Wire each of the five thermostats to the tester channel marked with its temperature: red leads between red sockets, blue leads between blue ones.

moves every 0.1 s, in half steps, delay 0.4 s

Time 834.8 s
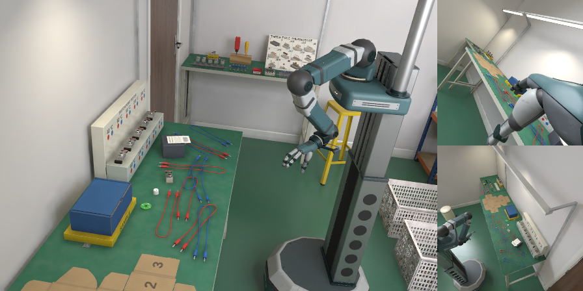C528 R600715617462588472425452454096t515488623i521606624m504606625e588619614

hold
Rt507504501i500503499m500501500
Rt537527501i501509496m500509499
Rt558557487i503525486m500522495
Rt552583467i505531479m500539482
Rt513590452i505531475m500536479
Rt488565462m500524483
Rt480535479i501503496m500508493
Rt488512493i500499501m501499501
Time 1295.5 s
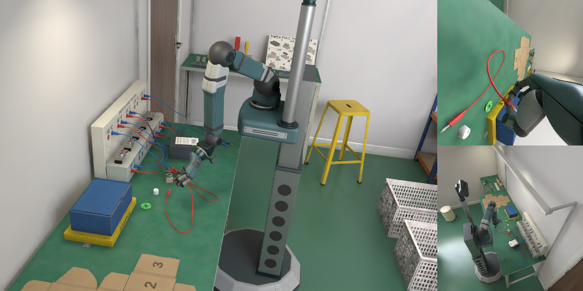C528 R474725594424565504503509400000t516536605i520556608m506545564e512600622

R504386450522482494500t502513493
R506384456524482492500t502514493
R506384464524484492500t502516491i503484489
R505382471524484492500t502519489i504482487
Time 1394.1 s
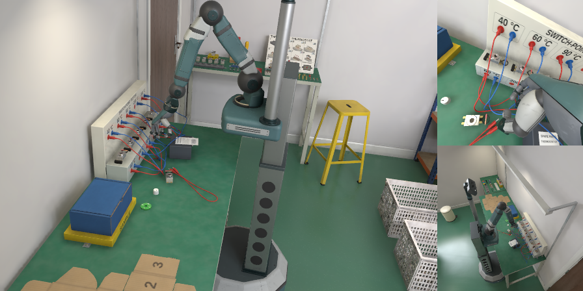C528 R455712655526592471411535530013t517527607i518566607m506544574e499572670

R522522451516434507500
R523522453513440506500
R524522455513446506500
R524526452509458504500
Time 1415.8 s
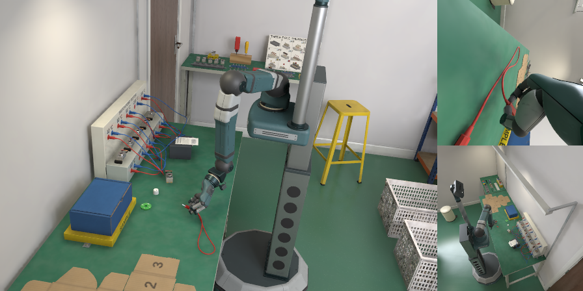C528 R489746573423563491512500401001t518534606i519555609m507545563e524622607

hold
hold
hold
hold
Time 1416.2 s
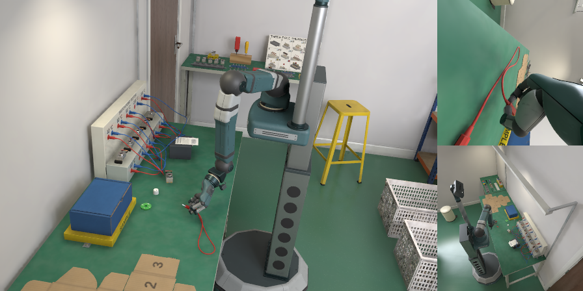C528 R489746573423563491512500401001t518534607i519555609m507545563e524622607

hold
hold
hold
hold
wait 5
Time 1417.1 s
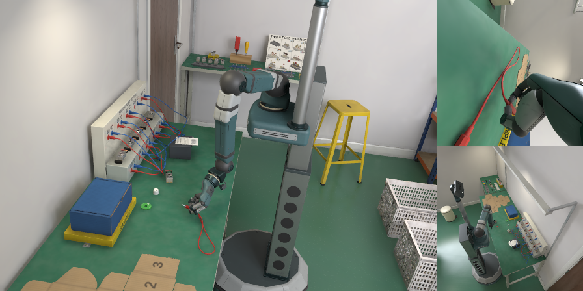C528 R489746573423563491512500401001t518534607i519555609m507545563e524622607

hold
hold
hold
hold
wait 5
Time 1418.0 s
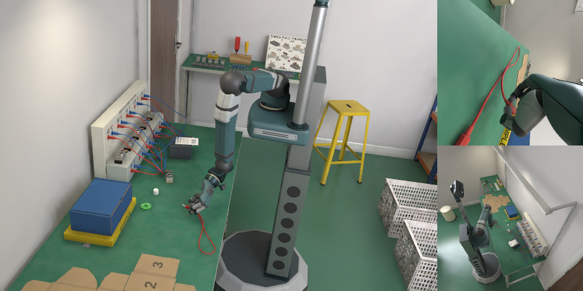C528 R489746573423563491512500401001t518534607i519555609m507545563e524622607

hold
hold
hold
hold
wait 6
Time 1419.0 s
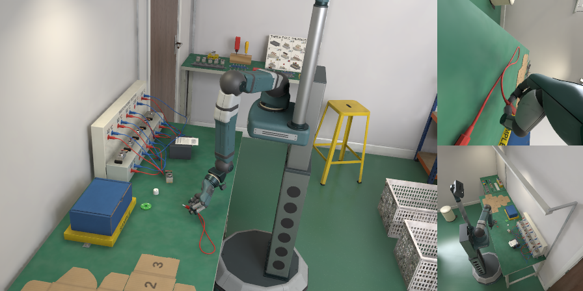C528 R489746573423563491512500401001t518534607i519555609m507545563e524622607

hold
R497488514502502499500t499507496i502489493
R496474528502504499500t501516491i504482487m500500502
R494460544506506499500t502524484i505475479
R495454553512506497500t504525482i504474477m500500501
R491444565519506493500t505525483m500500499
R488438576524506490500
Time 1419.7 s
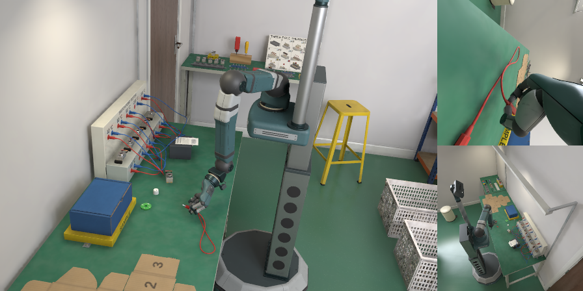C528 R489746574423563491512501401001t518534606i520555609m507545563e524621607

R485436589530508488500t505524485
R483440598533508484500i507473476m500500499
R479446603535508481500
R479454607536508478500
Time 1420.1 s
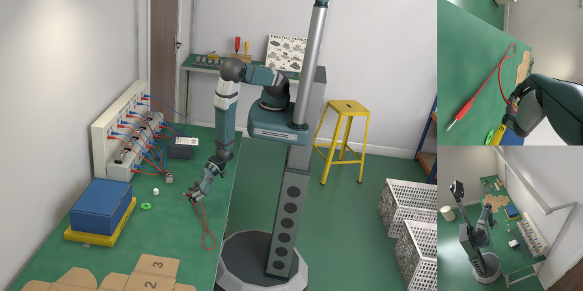C528 R488737585424565499508508401000t516536604i519555608m507545564e523609613

R477460611535510476500
R475462612533510473500
R473466613530512472500
R469468613527512471500
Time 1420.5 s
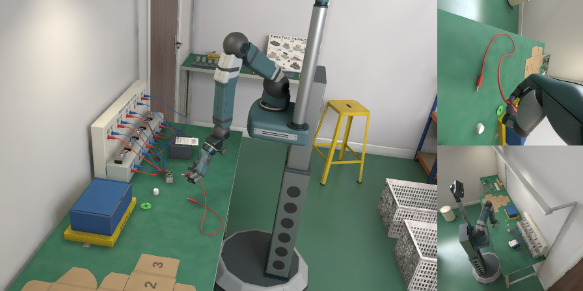C528 R486725604432571518505529404000t515536605i519555609m507545563e525589628

R455476610522514470500
R440484608519516470500
R426496600515516472500
R418506591511514477500
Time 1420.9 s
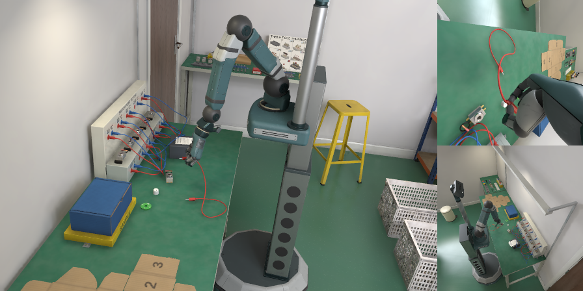C528 R482717626447576538506548413000t515536605i519555609m507545563e527577643

R421510575507514484500
R432512561502514492500t507524485
R445510548501512497500
R456508539500510500500
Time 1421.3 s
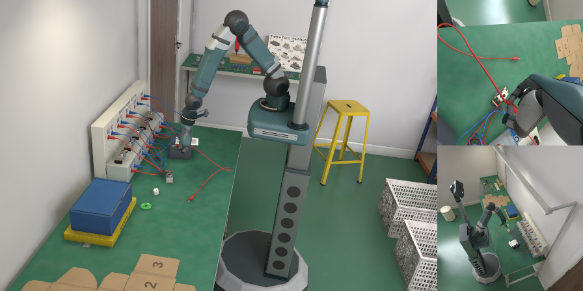C528 R473714647467578553509558419000t515536605i519555609m507545563e523577654

R474504523t505521488i506475479m500501499
Rt504517491i505478482m500501498
Rt503513494i504481486
Rt503510496i504484489
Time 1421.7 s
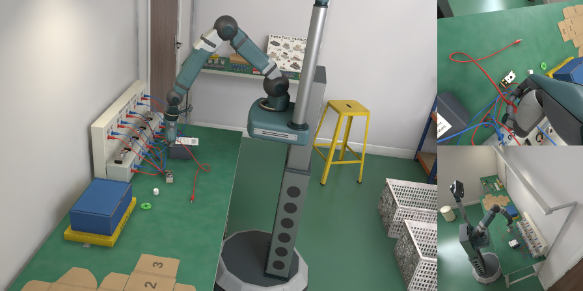C528 R459716660478579557506560420000t516536605i519555609m507545563e514584661

hold
hold
Rt500512494m500499501
hold
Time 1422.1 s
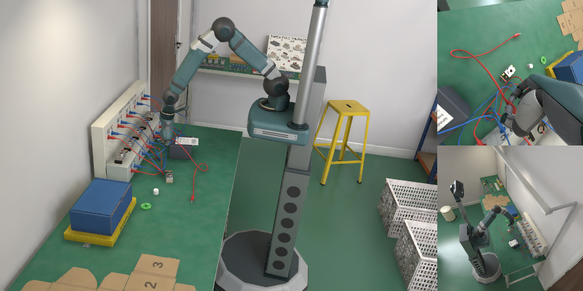C528 R456717663479579558504560420000t518535606i519555609m507546561e513585662

hold
hold
hold
hold
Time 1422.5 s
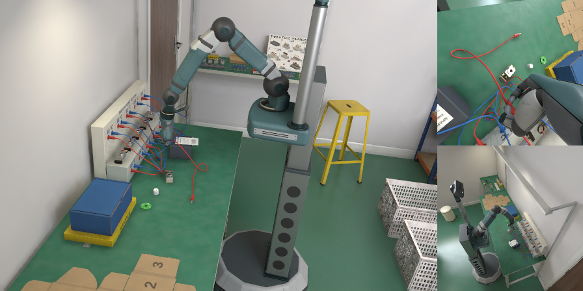C528 R456717663479579558504560420001t520534607i519554609m507546561e513585662

hold
hold
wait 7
R498504501
R487526501498504504500
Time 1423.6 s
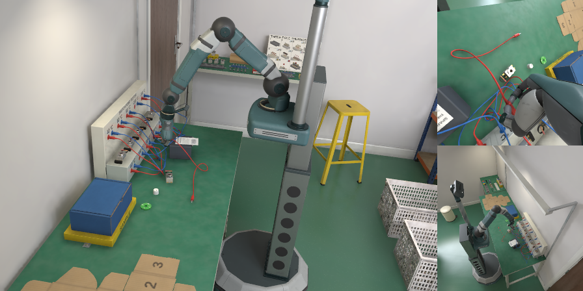C528 R456717663479579558504560420001t520534606i519554609m507545562e513585662

R473550502498510508500
R467564504498510508500
R470566505499508506500t499514493i504483487m500500501
R477564505t500517491i505481485
R480560503499502503500t500519489i505479482
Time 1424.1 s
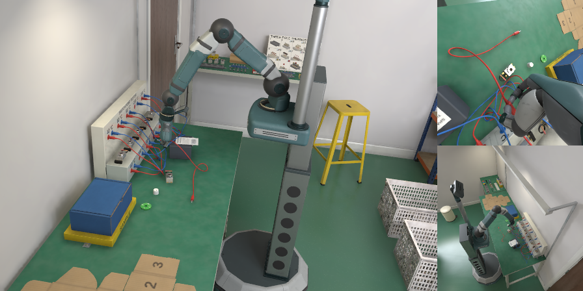C528 R454720663479579558501559420001t520534606i519554609m507545562e511587662

R478552495t502522487i506477480
R474544488t501519490i505479483
R470532486500498500500t500515492i504482486m500501499
R468524489t500512495i503484489
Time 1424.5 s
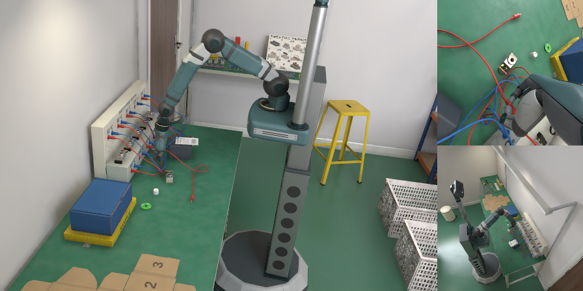C528 R449733664480579558495559419000t519534606i519554609m507545563e504598662

R468520498t501513493i503485491
R472520508t501514492i503484489
R477518516499504503500t501513493i503485490m500499501
R484516519
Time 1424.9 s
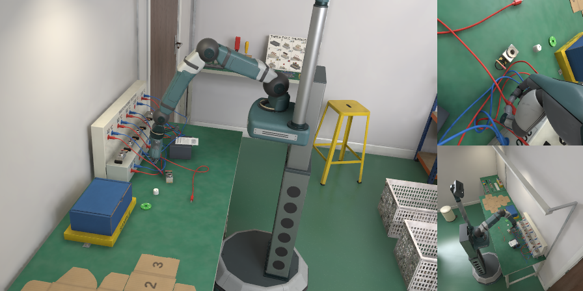C528 R444741662479579558495558419000t518534606i519554609m507545563e499607661

R492510514500504500500
Rt501513493
R501500502500500500500
hold
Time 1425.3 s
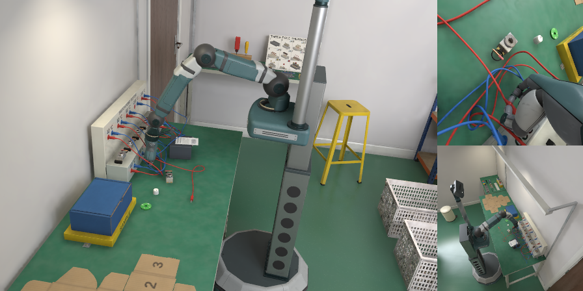C528 R438746664480579558494558419001t518534606i519554609m507545562e496613662

hold
R500500500
hold
hold
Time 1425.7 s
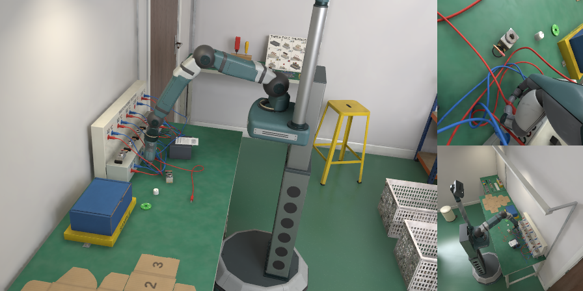C528 R437747665480579558493558419000t518534606i519555609m507545563e495615663

hold
hold
hold
hold
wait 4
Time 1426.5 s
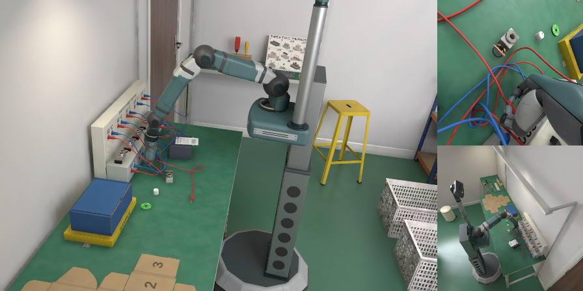C528 R437747665480579558493558419000t518534606i519555609m507545563e495615663

hold
hold
hold
hold
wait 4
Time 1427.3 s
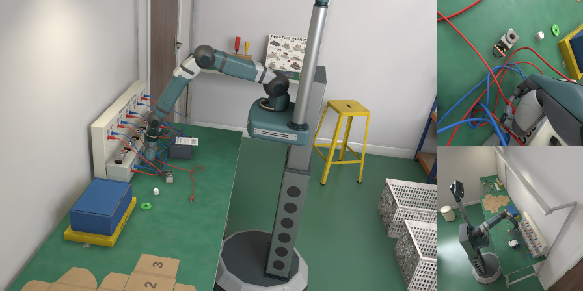C528 R437747665480579558493558419000t518534606i519555609m507545563e495615663

hold
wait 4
R498500501
R494500501498506508500
R488502503495512515500
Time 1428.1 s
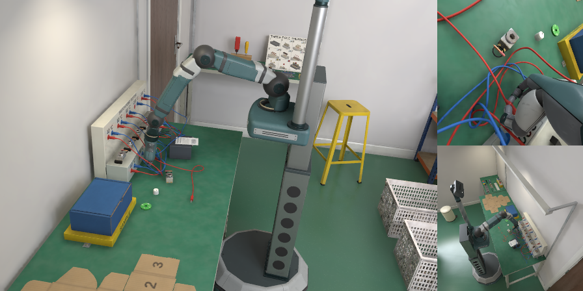C528 R437747665480579558493558419000t518534606i519555609m507545563e495615663

R483502503496510512500
R480500503
R480500503
R483500503500502500500
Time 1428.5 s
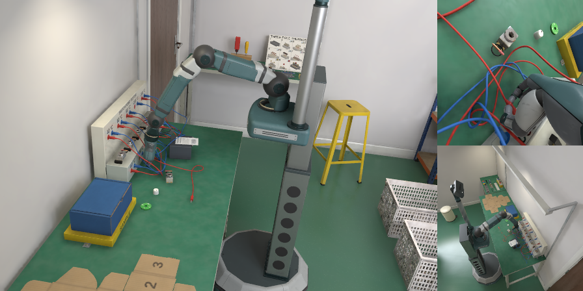C528 R436747666479578558489557419000t518534606i519555609m507545563e496615663

hold
Rt500516492i504482487
R497500499t501515492
Rt500513494i503484490
